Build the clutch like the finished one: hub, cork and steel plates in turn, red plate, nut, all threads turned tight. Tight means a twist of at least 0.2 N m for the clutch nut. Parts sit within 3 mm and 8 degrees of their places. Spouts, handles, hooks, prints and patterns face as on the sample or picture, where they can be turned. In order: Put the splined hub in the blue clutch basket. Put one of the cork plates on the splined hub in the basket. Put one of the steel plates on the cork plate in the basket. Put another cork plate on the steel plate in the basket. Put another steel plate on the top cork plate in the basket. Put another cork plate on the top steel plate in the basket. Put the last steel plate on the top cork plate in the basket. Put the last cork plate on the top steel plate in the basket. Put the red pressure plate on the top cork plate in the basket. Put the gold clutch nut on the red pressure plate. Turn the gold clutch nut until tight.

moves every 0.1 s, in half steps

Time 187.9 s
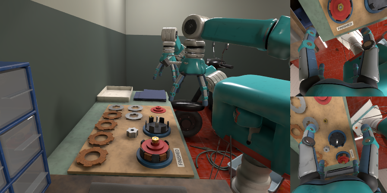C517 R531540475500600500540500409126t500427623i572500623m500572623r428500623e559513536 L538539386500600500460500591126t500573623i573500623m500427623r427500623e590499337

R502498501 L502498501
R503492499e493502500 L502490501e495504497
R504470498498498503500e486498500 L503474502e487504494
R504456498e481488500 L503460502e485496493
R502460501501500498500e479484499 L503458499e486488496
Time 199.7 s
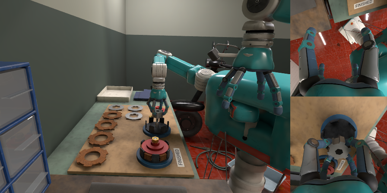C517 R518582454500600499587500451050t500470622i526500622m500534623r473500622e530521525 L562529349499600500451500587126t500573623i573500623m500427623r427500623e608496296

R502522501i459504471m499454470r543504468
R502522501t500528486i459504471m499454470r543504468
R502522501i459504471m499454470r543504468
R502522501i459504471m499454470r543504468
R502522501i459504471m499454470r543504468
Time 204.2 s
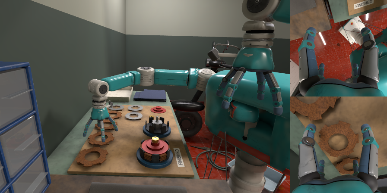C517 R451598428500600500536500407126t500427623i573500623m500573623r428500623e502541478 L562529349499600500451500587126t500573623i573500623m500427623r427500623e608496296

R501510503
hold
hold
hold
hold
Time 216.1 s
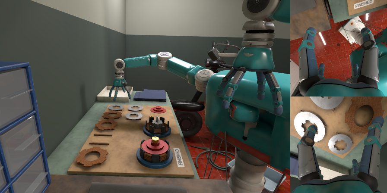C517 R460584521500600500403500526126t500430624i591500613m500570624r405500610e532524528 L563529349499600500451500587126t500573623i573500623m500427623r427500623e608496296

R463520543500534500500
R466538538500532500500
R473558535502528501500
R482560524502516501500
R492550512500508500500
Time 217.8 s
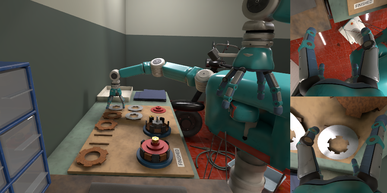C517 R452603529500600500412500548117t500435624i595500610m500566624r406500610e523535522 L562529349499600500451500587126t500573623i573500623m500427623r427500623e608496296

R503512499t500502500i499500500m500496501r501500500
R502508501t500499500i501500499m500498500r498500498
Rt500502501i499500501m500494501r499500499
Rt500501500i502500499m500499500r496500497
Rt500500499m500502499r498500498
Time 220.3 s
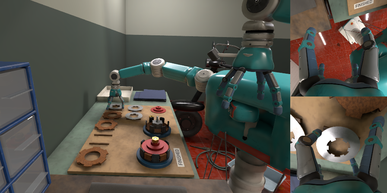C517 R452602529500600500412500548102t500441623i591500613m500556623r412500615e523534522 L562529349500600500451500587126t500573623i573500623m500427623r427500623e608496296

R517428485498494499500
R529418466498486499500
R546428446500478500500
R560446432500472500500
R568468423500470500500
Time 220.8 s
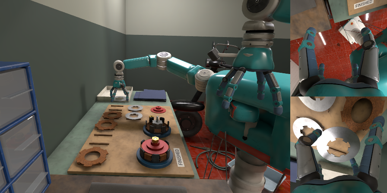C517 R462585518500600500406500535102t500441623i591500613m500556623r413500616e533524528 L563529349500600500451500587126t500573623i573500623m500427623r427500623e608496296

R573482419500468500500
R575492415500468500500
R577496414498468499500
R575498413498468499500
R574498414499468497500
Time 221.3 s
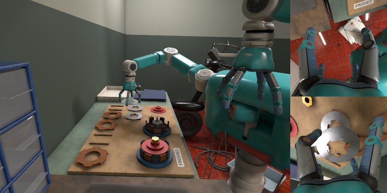C517 R479583498500600501400500509102t500441623i591500613m500556623r413500616e542517533 L562529349500600500451500587126t500573623i573500623m500427623r427500623e608496296

R574496417500468500500
R575496415500468500500
R577496414498468499500
R573496416498468499500
R574496417500470500500
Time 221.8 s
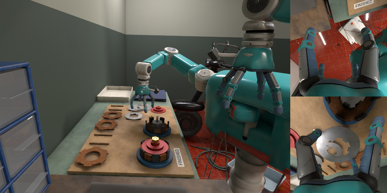C517 R499583476499600501402500479102t500441623i591500613m500556623r413500616e541517532 L562529349499600500451500587126t500573623i573500623m500427623r427500623e608496296

R573498419501474498500
R572506420499480497500e450516470
R565516428498488499500
R546528451
R526538474
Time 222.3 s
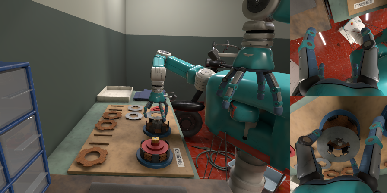C517 R517587455499600502408500462102t500441623i591500613m500556623r413500616e528522524 L562529349499600500451500587126t500573623i573500623m500427623r427500623e608496296

R511532490
R504518498
R502506501
hold
hold
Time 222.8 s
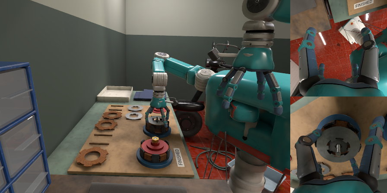C517 R518592453499600501408500462102t500441623i591500613m500556623r413500616e526524523 L562529349499600500451500587126t500573623i573500623m500427623r427500623e608496296

hold
hold
hold
hold
R500500500
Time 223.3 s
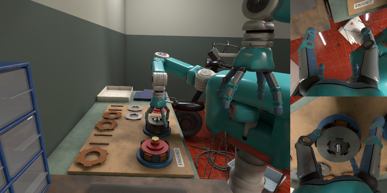C517 R518592453499600501408500462102t500441623i591500613m500556623r413500616e526524523 L562529349499600500451500587126t500573623i573500623m500427623r427500623e608496296

R500504500498502499500
R502506501
R502506501498502499500
R502504501
R502502501
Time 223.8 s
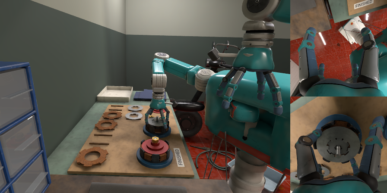C517 R518594453500600500407500463102t500441623i591500613m500556623r413500616e526525523 L562529349499600500451500587126t500573623i573500623m500427623r427500623e608496296

R502500501
R502500501
R502500501
R502502501
R502506501
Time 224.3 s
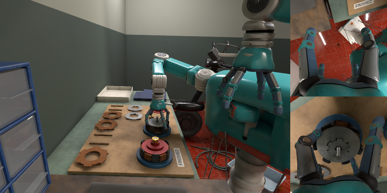C517 R518596453500600500407500463102t500441623i591500613m500556623r413500616e526525523 L562529349499600500451500587126t500573623i573500623m500427623r427500623e608496296

R502508501
R502510501
R500512500
R500510500i499500501m500493501
R503508499
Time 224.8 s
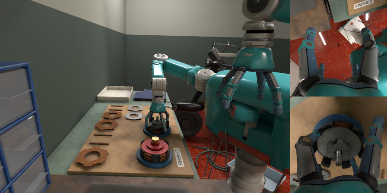C517 R518599453500600500407500463102t500441623i591500613m500556623r413500616e525527523 L562529349499600500451500587126t500573623i573500623m500427623r427500623e608496296

hold
hold
hold
hold
hold
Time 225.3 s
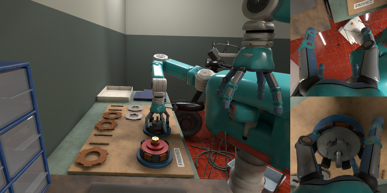C517 R518600453500600500407500463102t500441623i591500613m500556623r413500616e525527522 L562529349499600500451500587126t500573623i573500623m500427623r427500623e608496296

Rt500502500m500497500
Rt500501500m500499500
R500496500t500498500m500502500
Rt500497500m500503500
Rt500496500m500504500
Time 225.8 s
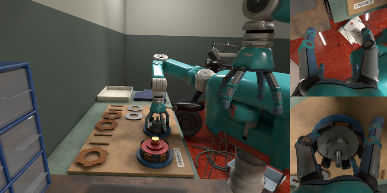C517 R518599453500600500407500463106t500439623i591500613m500558623r413500616e525527522 L562529349499600500451500587126t500573623i573500623m500427623r427500623e608496296

Rt500489500i503500498m500512500r496500497
Rt500489500i504500496m500514500r494500495
Rr493500494
R502498501r494500495
Ri502500498
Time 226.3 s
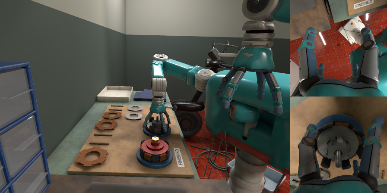C517 R518599453500600500407500463126t500427623i591500613m500573623r406500611e525527522 L562529349499600500451500587126t500573623i573500623m500427623r427500623e608496296

Ri502500498
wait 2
R502496501i504500497
hold
R500494500
R500492500i503500497
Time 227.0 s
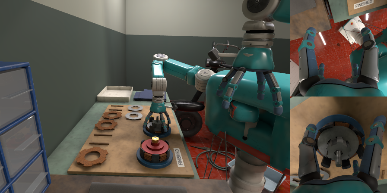C517 R518599453500600500407500463126t500427623i593500611m500573623r404500609e525527522 L562529349499600500451500587126t500573623i573500623m500427623r427500623e608496296

R500484500i503500497
R502474501i503500497
R500454500i502500498
R493440496
R471438474
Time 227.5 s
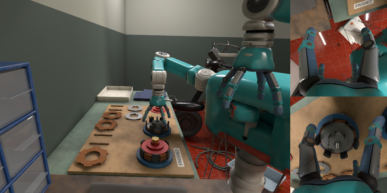C517 R517589452500600500407500463126t500427623i592500613m500573623r404500609e527524523 L563529349499600500451500587126t500573623i573500623m500427623r427500623e608496296

R447448452500498500500i505500496
R428468435500496500500e443512437
R420486428500494500500
R419496427
R419500427501496503500
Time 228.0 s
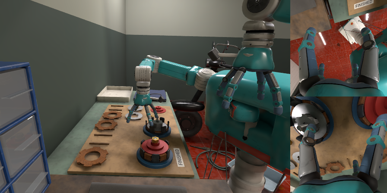C517 R497583435501600500408501460126t500427623i596500609m500573623r404500609e513527507 L562529349499600500451500587126t500573623i573500623m500427623r427500623e608496296

R418498428501494503500
R419498427501494503500
R420498428499496502500
R416498427499496502500e473510405
R416496427499496502500e481504403
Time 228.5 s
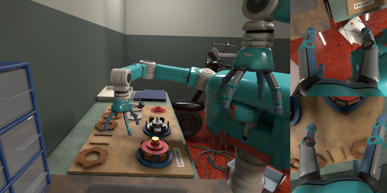C517 R475583415501600500410501456126t500427623i596500609m500573623r404500609e504533483 L562529349499600500451500587126t500573623i573500623m500427623r427500623e608496296

R419496427501494503500
R421500431
R423508434501496503500
R436522445
R448540455498496503500
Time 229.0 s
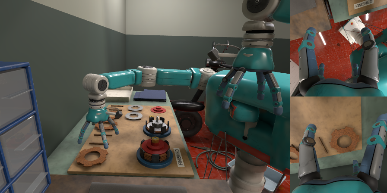C517 R456587397501600500412501452126t500427623i596500609m500573623r404500609e503536453 L562529349499600500451500587126t500573623i573500623m500427623r427500623e608496296

R459550467
R476554482
R490548494501500503500
R496532500
R499516502
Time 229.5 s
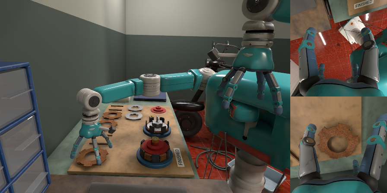C517 R451599394500600500413500451126t500427623i596500609m500573623r404500609e507543439 L562529349499600500451500587126t500573623i573500623m500427623r427500623e608496296

R502504501500500500500
hold
hold
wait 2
R499504502
R497510505501502498500
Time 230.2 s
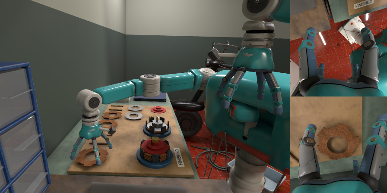C517 R451600394500600500413500451126t500427623i596500609m500573623r404500609e507544439 L562529349499600500451500587126t500573623i573500623m500427623r427500623e608496296

R498516506
R500518504
R501516503
R502510501
R502502501501500498500
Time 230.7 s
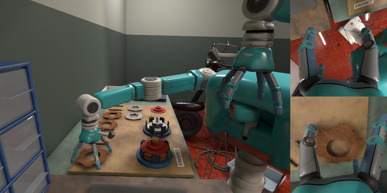C517 R450605394501600500412501452126t500427623i596500609m500573623r404500609e509547436 L562529349499600500451500587126t500573623i573500623m500427623r427500623e608496296

hold
hold
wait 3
Rt500504500m500495500
Rt500512500m500488500
hold
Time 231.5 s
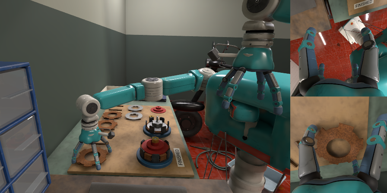C517 R450605394502600501412502452122t500432624i596500609m500568624r404500609e510547434 L562529349499600500451500587126t500573623i573500623m500427623r427500623e608496296

Rt500510499m500490499
Rt500501501m500495502
Rt500508503i498500502m500482504r504500503
Rt500516504i495500504m500471504r505500504
Rt500519503i493500506m500471503r505500504
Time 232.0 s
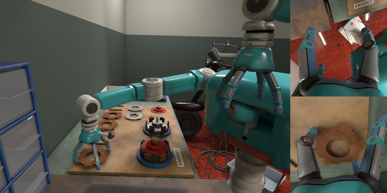C517 R450605394502600501412502452116t500434624i594500611m500564624r407500611e510547434 L562529349499600500451500587126t500573623i573500623m500427623r427500623e608496296

Rt500522502m500470501r505500504
R500488500i495500504r505500504
R502476501i495500503r506500504
R506454502i496500503r506500504
R509436508r506500504
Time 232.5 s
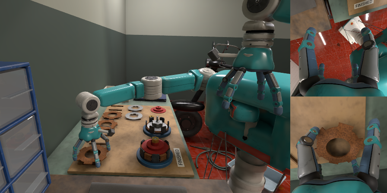C517 R450602394502600501412502452115t500435624i586500617m500564624r413500616e508544437 L562529349499600500451500587126t500573623i573500623m500427623r427500623e608496296

R520430517i496500502r506500503
R533434526498500499500i499500501r506500503e473460590
R543444537
R559454549i498500501r505500502
R572466558i499500501r504500502
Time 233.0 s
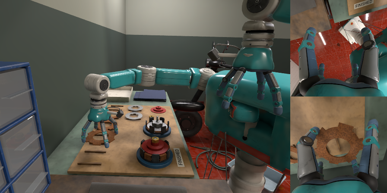C517 R460585403501600501412501452115t500435624i584500618m500564624r422500620e502535460 L562529349499600500451500587126t500573623i573500623m500427623r427500623e608496296

R580480565
R583490570i499500500
R585496571i501500500e514486601
R585498571
R585498571501502498500i498500501
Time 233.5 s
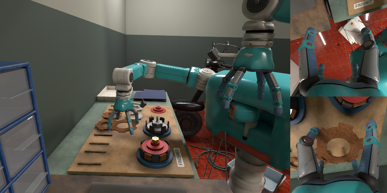C517 R481583421500600501412501452115t500435624i583500619m500564624r425500622e505532489 L562529349500600500451500587126t500573623i573500623m500427623r427500623e608496296

R585496568
R583496570
R585498571
R585498571i498500501
R583498570
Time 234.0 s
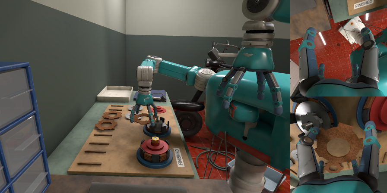C517 R503583440500600501412501453115t500435624i580500620m500564624r425500622e515527510 L562529349500600500451500587126t500573623i573500623m500427623r427500623e608496296

R580506568
R570516561
R547528542
R528536523
R512530508
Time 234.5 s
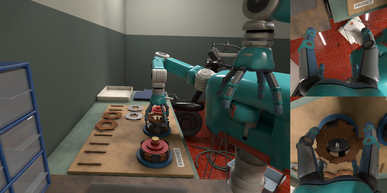C517 R518588453500600501412501452115t500435624i579500621m500564624r425500622e526524523 L563529349499600500451500587126t500573623i573500623m500427623r427500623e608496296

R503518502
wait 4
R502498501
hold
hold
hold
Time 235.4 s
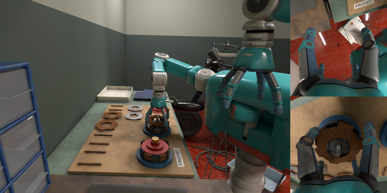C517 R519592453500600502412501452115t500435624i579500621m500564624r425500622e526525523 L562529349499600500451500587126t500573623i573500623m500427623r427500623e608496296

R502500501497500501500
R502504501
R502508501
R500510500499498502500
R500514500
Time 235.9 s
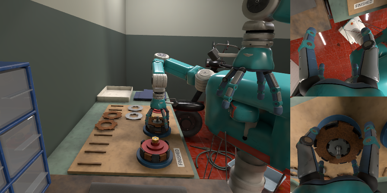C517 R519594453500600500412500452115t500435624i579500621m500564624r425500622e526526523 L562529349499600500451500587126t500573623i573500623m500427623r427500623e608496296

R502518501
R502518501
R502518501
R502514501
R502508501e498498496
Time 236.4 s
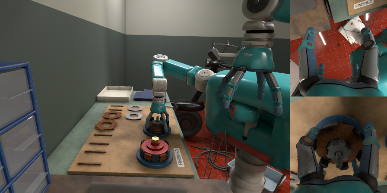C517 R519600453500600500412500452115t500435624i579500621m500564624r425500622e525528523 L562529349499600500451500587126t500573623i573500623m500427623r427500623e608496296

hold
hold
hold
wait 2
Rt500510501m500484502
Rt500501500m500500501
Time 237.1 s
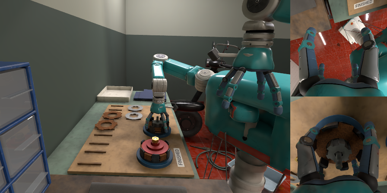C517 R519600453500600500412500452116t500435624i579500621m500564624r424500622e525527522 L562529349499600500451500587126t500573623i573500623m500427623r427500623e608496296

R502494501t500498500m500501500
R502492501t500497500m500502500
R500486500m500502500
R500478500
R500460500t500499500i506500497m500502500r493500497
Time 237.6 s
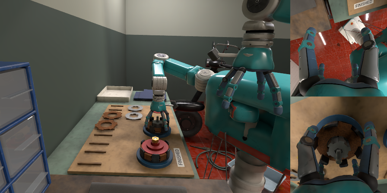C517 R518597453500600500412500452123t500432623i579500621m500568624r425500622e526526523 L562529349499600500451500587126t500573623i573500623m500427623r427500623e608496296

R497446501t500499500i510500493r488500494
R475436498t500499500i513500491m500501500r488500493
R449440498t500499500m500501500r490500493
R421458497500502500500i508500494r493500495
R406480495i505500496r492500493
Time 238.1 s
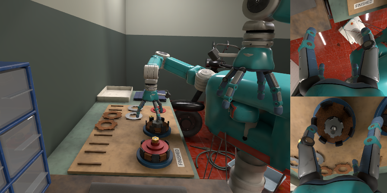C517 R506583453500600500412500452126t500430623i591500613m500570624r409500613e526523522 L563529349499600500451500587126t500573623i573500623m500427623r427500623e608496296

R401494496r494500495
R398498496i503500497
R398500496i503500497r497500497
R399500495501502503500i503500497
R401498496i502500498e466512457
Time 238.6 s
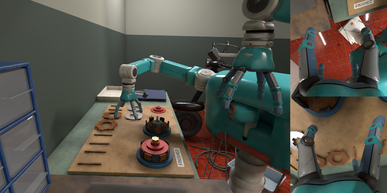C517 R479583451500600500412500453126t500430623i592500612m500570624r407500611e518528514 L562529349499600500451500587126t500573623i573500623m500427623r427500623e608496296

R405496496
R418496498i502500498
R435498499i502500498
R453498499
R473498497i503500497
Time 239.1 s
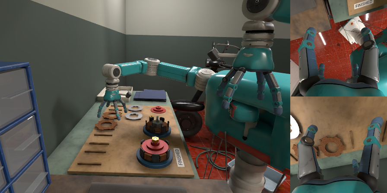C517 R461583451500600499412500453126t500430623i590500614m500570624r407500612e511531503 L562529349499600500451500587126t500573623i573500623m500427623r427500623e608496296

R488496500
hold
hold
hold
B501500497
B503500489
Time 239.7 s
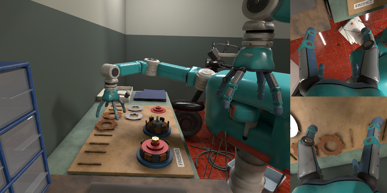C517 R460583450500600500412500453126t500430623i590500614m500570624r407500612e510531502 L562529349499600500451500587126t500573623i573500623m500427623r427500623e607496296

B507500475
R502498504500502500500 B510499460
B513498450
B516496442
R499498502 L497498501 B518494438
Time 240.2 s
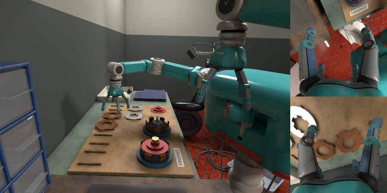C517 R463583473500600500405500469126t500430623i590500614m500570624r407500612e521531516 L548529357499600500466500594126t500573623i573500623m500427623r427500623e584496297

B520492438
B521489442
B521487445
B520485446
B518482451
